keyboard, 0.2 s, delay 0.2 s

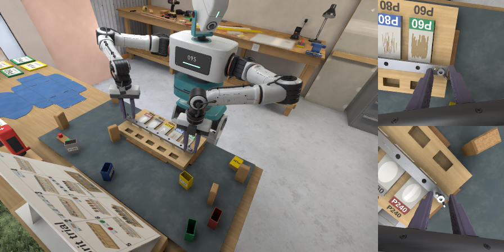R -260 590 733, 0 100 0, -100 0 -8, 34. L 55 591 533, -2 100 1, 96 2 -28, 34. Base. Camera 1512, 5 65 76, 100 -8 0

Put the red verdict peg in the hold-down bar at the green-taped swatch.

R> r5 L> r6 w1
